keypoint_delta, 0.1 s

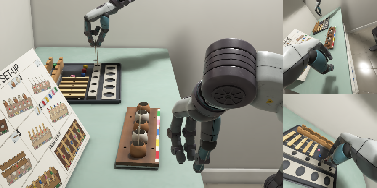R -178 411 1538, -8 100 0, -100 -8 0, 0, tips 22 48 153, 24 69 155, 9 54 91. L 110 417 678, 0 100 1, 41 0 -91, 20, tips 21 -38 153, 30 -78 155, 6 -78 154. Base. Camera 559, 1 38 92, 100 -2 0

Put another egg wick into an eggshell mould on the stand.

R506494486t500500499i500498499m500500500 L500500500502500496498500504t500500500i500500500m500500500 B500500500
